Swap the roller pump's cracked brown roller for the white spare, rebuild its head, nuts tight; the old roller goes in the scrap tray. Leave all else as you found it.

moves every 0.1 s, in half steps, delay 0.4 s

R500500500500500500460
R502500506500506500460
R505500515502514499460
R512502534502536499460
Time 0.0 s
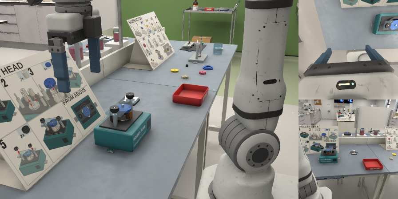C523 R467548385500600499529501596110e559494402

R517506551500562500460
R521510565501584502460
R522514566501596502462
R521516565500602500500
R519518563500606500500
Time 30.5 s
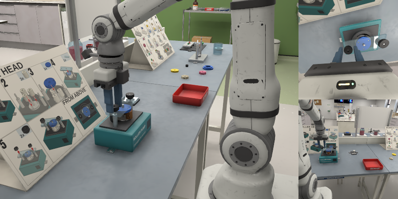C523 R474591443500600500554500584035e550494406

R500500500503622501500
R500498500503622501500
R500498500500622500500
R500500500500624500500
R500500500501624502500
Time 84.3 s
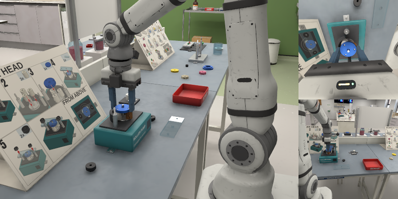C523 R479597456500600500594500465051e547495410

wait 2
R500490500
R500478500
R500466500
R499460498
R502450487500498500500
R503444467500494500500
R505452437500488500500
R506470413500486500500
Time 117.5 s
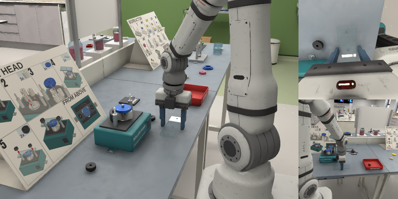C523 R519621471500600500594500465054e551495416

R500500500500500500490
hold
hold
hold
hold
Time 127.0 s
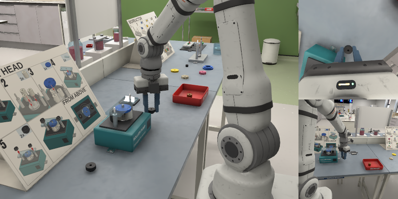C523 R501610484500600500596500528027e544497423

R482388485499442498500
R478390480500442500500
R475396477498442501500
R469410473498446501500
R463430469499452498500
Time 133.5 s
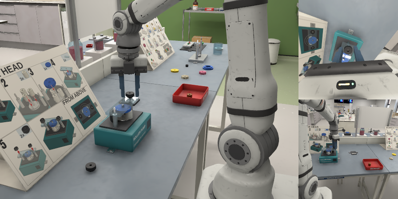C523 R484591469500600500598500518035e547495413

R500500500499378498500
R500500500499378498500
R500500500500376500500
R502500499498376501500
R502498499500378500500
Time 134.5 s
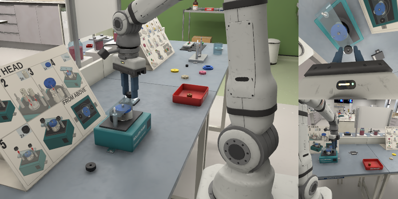C523 R484591469500600500425500566035e547495413

R500500500500386500465
R500500500500426500500
R500500500
hold
R500500500500500500500
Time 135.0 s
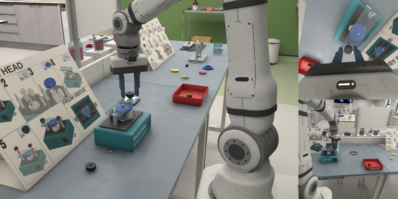C523 R484591469500600500412500452035e547495413

hold
R500500500500508500500
R500500500500550500500
R500500500500596500500
R500500500500618500500
R500500500500622500500
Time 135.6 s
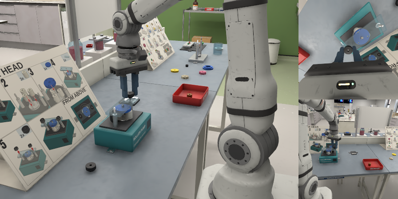C523 R483591469500600500418500442027e547495413

R500500500500624500500
R500500500500624500500
R500500500500622500500
R500500500500622500500
R500500500502624499500
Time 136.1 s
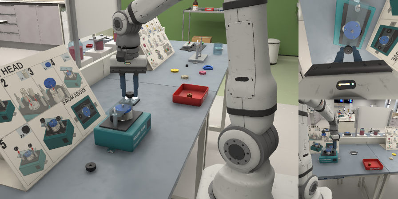C523 R484591469500600500404500528027e547495413

R500500500502624499500
R500500500500622500500
R501500502500622500500
R501500502502622499500
R501500502502624499500
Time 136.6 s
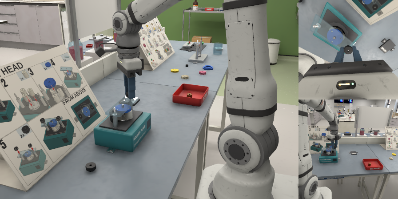C523 R484591469500600500473500596027e547495413

R501500502502624499500
R501500502502622499500
R501500502502622499500
R501500502502624499500
R501500502502624499500
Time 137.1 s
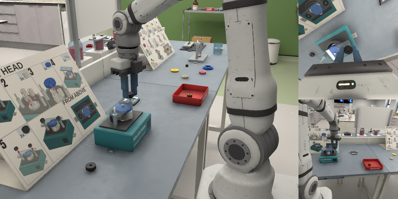C523 R484591469500600499582501557027e547495413

R501500502502622499500
R501500502501622497500
R501500502501624497500
R501500502502624499500
R501500502500622500500
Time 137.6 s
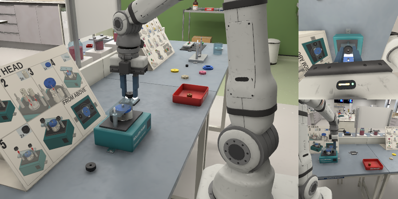C523 R483591469499600499587500451027e547495413

R501500502500622500500
R501500502502614499500
R501500502500574500500
R501500502500528500500
hold
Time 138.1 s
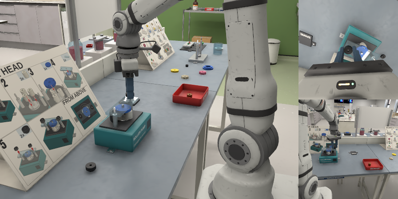C523 R483591469500600500506500400027e547495413

hold
R501500502502500499510
R501500502502500499508
hold
hold
R499500498500490500500
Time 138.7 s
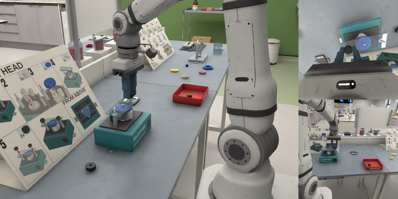C523 R483591469500600500452499412027e547495413

R499500498500450500500
R500500500500406500500
R500500500499382498500
R500498500499378498500
R500498500498376501500
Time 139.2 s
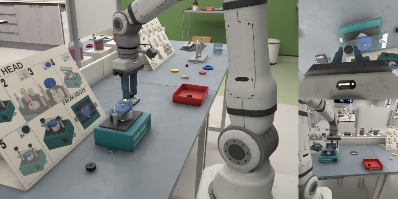C523 R483591469500600500454500411035e547495413

R502500499498376501500
R502500499500378500500
R500500500500378500500
R500500500500376500500
R501500502499376498500
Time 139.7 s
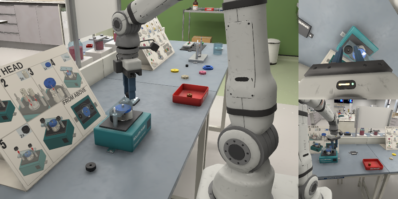C523 R483591469500600500559500420035e547495413

R500500500499378498500
R500500500500378500500
R500500500500378500500
R500498500500378500500
R500500500499376498500
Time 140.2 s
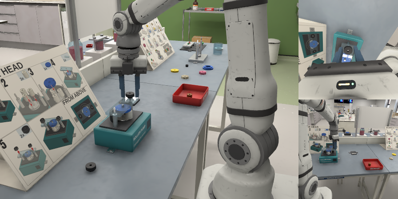C523 R484591469500600500598500519035e547495413

R500500500499376498500
R500500500500378500500
R500500500500378500500
R500500500500378500500
R500498500499376498500
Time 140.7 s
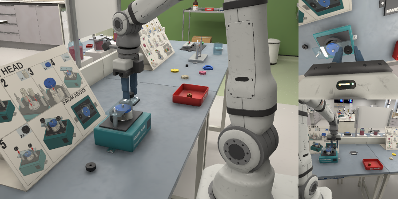C523 R484591469500600500526500597035e547495413

R500498500499376498500
R500500500500378500500
R500500500498378501500
R500500500500378500500
R500500500500376500500
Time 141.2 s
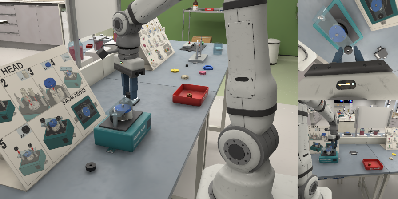C523 R484591469500600500432500574035e547495413

R500500500500384500465
R500500500500428500500
R500500500500472500500
hold
hold
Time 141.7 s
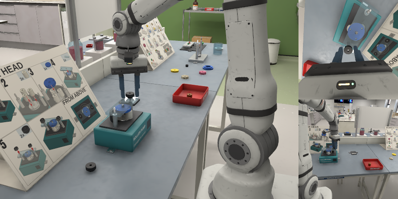C523 R483591469500600500404500471035e547495413

hold
R500498500500510500500
R500498500500550500500
R500500500500596500500
R500500500500618500500
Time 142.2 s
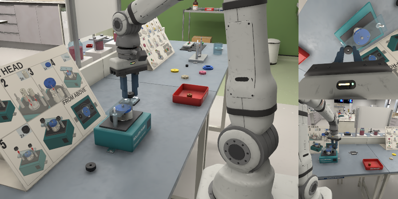C523 R483591469500600500419500441027e547495413

R500500500500622500500
R500500500500622500500
R500500500500624500500
R500500500502624499500
R500500500502622499500
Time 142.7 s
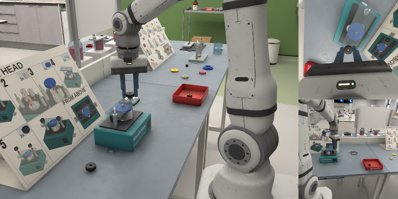C523 R483591469500600500400500506027e547495413

R500500500503622501500
R500500500503624501500
R500500500503624501500
R500500500502622499500
R501500502502622499500
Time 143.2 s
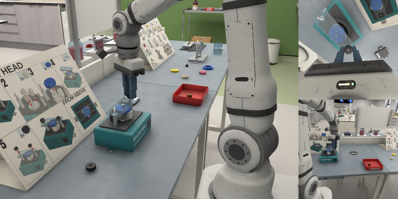C523 R484592469500600500462500592027e547495413

R501498502502622499500
R501500502502624499500
R501500502502624499500
R501500502502622499500
R501500502502622499500
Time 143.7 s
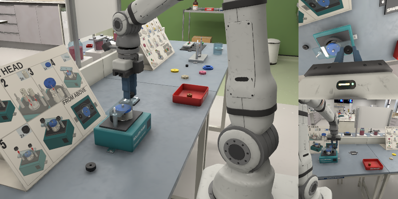C523 R484592468500600499558501582027e547495413

R501500502502624499500
R501498502502624499500
R501498502501622497500
R501500502501622497500
R501500502502624499500
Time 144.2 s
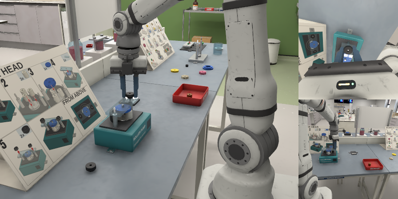C523 R483592468499600499596501472027e547495413

R501500502500624500500
R501500502500622500500
R501500502500614500500
R501500502500574500500
hold
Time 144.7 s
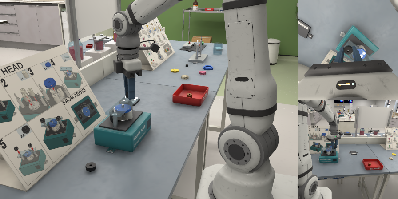C523 R483592469500600500516500401027e547495413

hold
R501498502500500500500
hold
R501498502500500500510
R501498502500500500508
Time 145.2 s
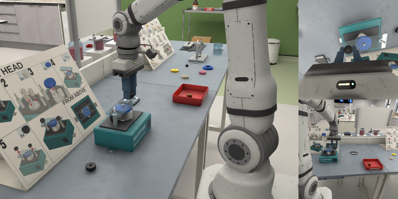C523 R483592469500600500452500412027e547495413

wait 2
R499500498500490500500
R499500498500448500500
R502500499500404500500
R502500499500382500500
R500500500500378500500
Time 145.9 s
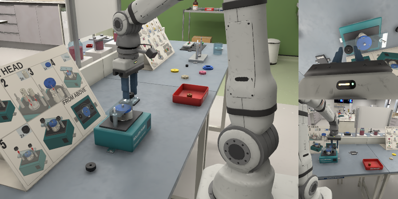C523 R483591469500600500452500412035e547495413

R500500500500378500500
R500500500500378500500
R500500500500376500500
R500500500499376498500
R500500500499378498500
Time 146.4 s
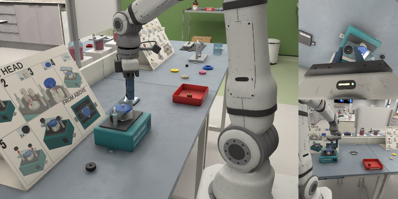C523 R484592469500600500540500408035e547495413

R500500500500378500500
R500500500500376500500
R500498500500376500500
R500498500499378498500
R500500500499378498500
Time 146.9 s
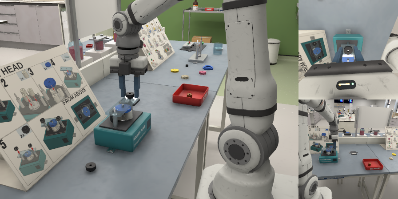C523 R483592469500600500600500496035e547495413

R500500500500378500500
R500500500498378501500
R500500500500378500500
R500500500500376500500
R500500500500376500500
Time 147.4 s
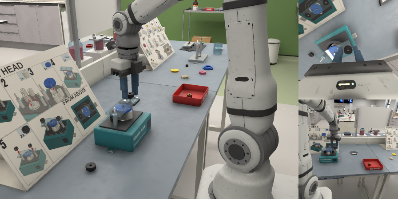C523 R484592469500600500557500582035e547495413

R500498500499378498500
R500500500500378500500
R500500500500376500500
R503500501500376500500
R500500500500378500500
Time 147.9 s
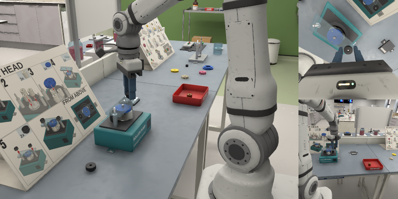C523 R484592469500600500450500587035e547495413

R500500500500378500500
R500500500500386500465
R500500500500426500500
hold
R500498500500496500500
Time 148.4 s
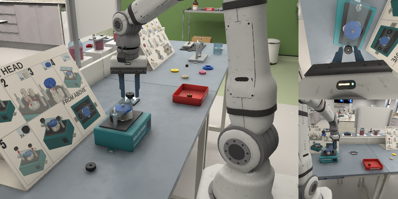C523 R484592469500600500402500482035e547495413

hold
hold
R500498500500508500500
R500498500500550500500
R500498500500596500500
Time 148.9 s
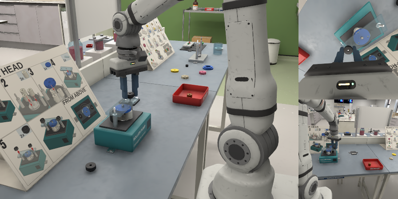C523 R483592469500600500419500442027e547495413

R500498500500618500500
R500498500500622500500
R500498500500622500500
R500498500500622500500
R500498500500624500500
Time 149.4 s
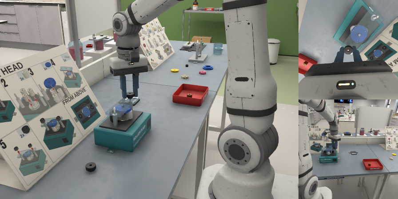C523 R483592469500600500404500473027e547495413

R500498500502624499500
R500498500502622499500
R500498500502622499500
R500498500502624499500
R500498500503624501500
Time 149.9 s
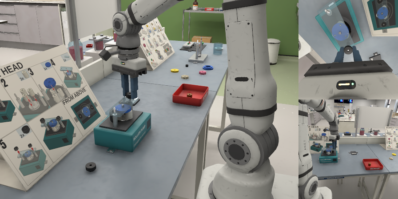C523 R484592469500600500443500582027e547495413

R501498502503622501500
R501498502502622499500
R501498502502624499500
R501498502502624499500
R501498502502622499500
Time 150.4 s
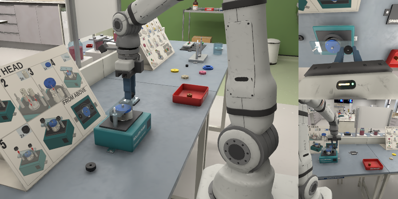C523 R484592469500600500549500587027e547495413

R501498502502622499500
R501498502502622499500
R501498502502624499500
R501498502502624499500
R501498502500622500500
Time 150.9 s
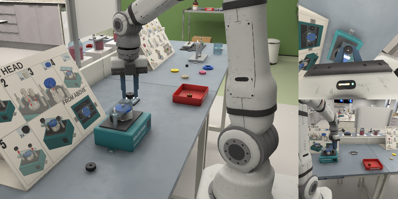C523 R483592468499600500600501505027e547495413

R501498502500622500500
R501498502500624500500
R501498502500624500500
R501498502500614500500
R501498502500572500500
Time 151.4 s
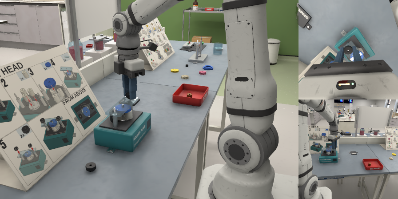C523 R483592469500600500548500412027e547495413

R501498502500528500500
hold
hold
R501498502500500500510
R501498502500500500508
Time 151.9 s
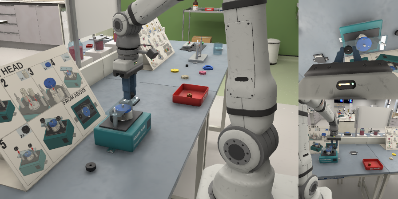C523 R483592469500600500455500411027e547495413

hold
hold
R501500497500490500500
R501500497500450500500
R500500500500404500500
R500500500500382500500
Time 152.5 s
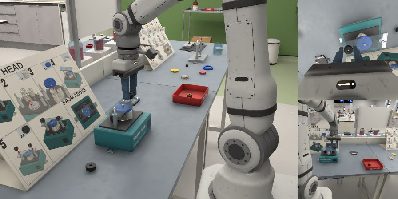C523 R483592469500600500452500412035e547495413

R500500500499378498500
R500500500499378498500
R500500500500376500500
R500500500500376500500
R500500500500378500500
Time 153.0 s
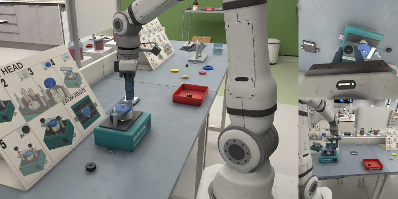C523 R483592469500600500507500400035e547495413

R500500500498378501500
R500500500497376499500
R500498500500376500500
R500500500500378500500
R502500499500378500500
